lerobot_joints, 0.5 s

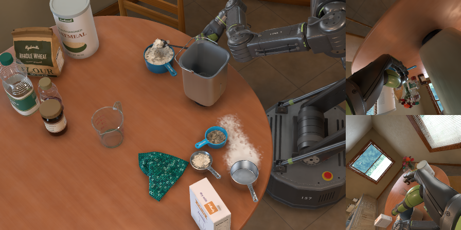R joints 72 54 -20 127 -98 67 -69, 411 -120 578, 14 97 -18, 99 -15 -7, 96, tips 15 -12 123, 21 106 124, 4 106 125, -13 107 122, -28 104 102. L joints 65 -4 -103 76 -161 109 133, 511 44 110, 70 70 10, -17 3 99, 0, tips 15 -40 123, 24 -52 124, 5 -53 123, -10 -43 56, -22 -42 50. Torso joints 425. Camera 306 1523 1734, 12 -58 -81, -99 -13 -6
{"right_j1.pos": 71.6, "right_j2.pos": 54.4, "right_j3.pos": -20.1, "right_j4.pos": 126.8, "right_j5.pos": -97.6, "right_j6.pos": 67.2, "right_j7.pos": -69.2, "right_grip.pos": 100, "right_thumb_x.pos": 14.9, "right_thumb_y.pos": -12.0, "right_thumb_z.pos": 123.1, "right_index_x.pos": 21.1, "right_index_y.pos": 105.6, "right_index_z.pos": 124.2, "right_middle_x.pos": 3.9, "right_middle_y.pos": 106.3, "right_middle_z.pos": 125.3, "right_ring_x.pos": -12.5, "right_ring_y.pos": 106.7, "right_ring_z.pos": 121.6, "right_little_x.pos": -28.1, "right_little_y.pos": 104.3, "right_little_z.pos": 102.2, "left_j1.pos": 64.8, "left_j2.pos": -3.8, "left_j3.pos": -102.8, "left_j4.pos": 75.5, "left_j5.pos": -160.8, "left_j6.pos": 109.1, "left_j7.pos": 132.5, "left_grip.pos": 0, "left_thumb_x.pos": 15.1, "left_thumb_y.pos": -40.0, "left_thumb_z.pos": 123.4, "left_index_x.pos": 23.8, "left_index_y.pos": -52.0, "left_index_z.pos": 124.1, "left_middle_x.pos": 5.4, "left_middle_y.pos": -53.1, "left_middle_z.pos": 123.5, "left_ring_x.pos": -10.3, "left_ring_y.pos": -43.0, "left_ring_z.pos": 55.6, "left_little_x.pos": -21.9, "left_little_y.pos": -41.9, "left_little_z.pos": 50.4, "t1.pos": 424.7}

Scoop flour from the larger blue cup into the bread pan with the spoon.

{"right_j1.pos": 71.3, "right_j2.pos": 54.5, "right_j3.pos": -20.0, "right_j4.pos": 127.0, "right_j5.pos": -97.6, "right_j6.pos": 67.1, "right_j7.pos": -69.2, "right_grip.pos": 100, "right_thumb_x.pos": 14.9, "right_thumb_y.pos": -12.0, "right_thumb_z.pos": 123.1, "right_index_x.pos": 21.1, "right_index_y.pos": 105.6, "right_index_z.pos": 124.3, "right_middle_x.pos": 3.9, "right_middle_y.pos": 106.3, "right_middle_z.pos": 125.3, "right_ring_x.pos": -12.6, "right_ring_y.pos": 106.7, "right_ring_z.pos": 121.6, "right_little_x.pos": -28.2, "right_little_y.pos": 104.3, "right_little_z.pos": 102.2, "left_j1.pos": 76.0, "left_j2.pos": -0.8, "left_j3.pos": -102.7, "left_j4.pos": 87.0, "left_j5.pos": -153.0, "left_j6.pos": 114.7, "left_j7.pos": 132.7, "left_grip.pos": 0, "left_thumb_x.pos": 16.3, "left_thumb_y.pos": -51.9, "left_thumb_z.pos": 118.9, "left_index_x.pos": 22.8, "left_index_y.pos": -48.3, "left_index_z.pos": 122.6, "left_middle_x.pos": 4.7, "left_middle_y.pos": -45.7, "left_middle_z.pos": 119.8, "left_ring_x.pos": -10.6, "left_ring_y.pos": -43.3, "left_ring_z.pos": 55.5, "left_little_x.pos": -21.5, "left_little_y.pos": -41.9, "left_little_z.pos": 50.3, "t1.pos": 425.7}
